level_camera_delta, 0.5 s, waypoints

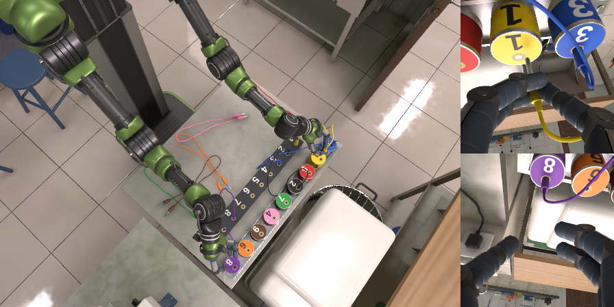R 1 1147 29, 39 85 -36, 44 17 88, 36, tips 0 -27 146, 12 26 147, -12 26 146. L 382 1241 463, 54 78 -32, 70 -20 69, 0, tips 0 9 144, 12 1 143, -12 -13 146. Base. Camera 1369, 1 94 33, 100 -1 0

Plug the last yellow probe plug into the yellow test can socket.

R500500500t500500500i500500500m500500500 L500500501500500500500t500493498i500500500m500514494 B500500500
